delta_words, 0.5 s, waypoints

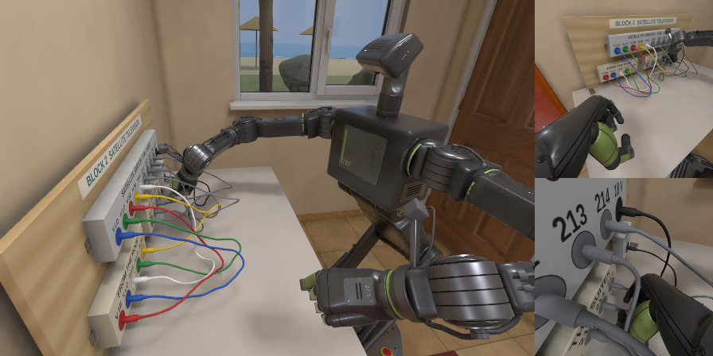R -318 488 786, -47 84 -26, -17 20 96, 7, tips 18 31 107, 18 62 107, 6 43 74, -10 40 66, -21 39 60. L 120 384 333, 2 82 57, 100 0 -3, 10, tips 17 -29 106, 17 -65 108, 6 -44 74, -10 -40 66, -22 -39 60. Base. Camera 574, 1 45 89, 100 -3 0

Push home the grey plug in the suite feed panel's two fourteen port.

R left 5 down 6 near 2 tipright 1t500500500i500500500m500500500r500500499l500500500 L right 0 open 1t499500500i500500500m500500500r500500500l500500500 B500500500
